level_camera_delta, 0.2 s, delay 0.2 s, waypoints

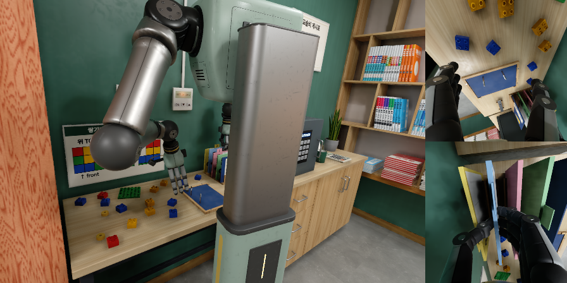R 102 369 1266, 0 100 0, 58 0 -81, 1, tips 0 -10 144, 23 8 146, 0 9 146, -23 9 146. L -123 395 849, 12 94 33, -37 -27 89, 126, tips 0 76 145, 23 -74 147, 0 -74 147, -23 -74 147. Base. Camera 534, 2 26 97, 100 -7 0

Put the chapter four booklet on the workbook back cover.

R499462500499499500499t500529481i500485493m500483492r500483492 L501500499 B500500500
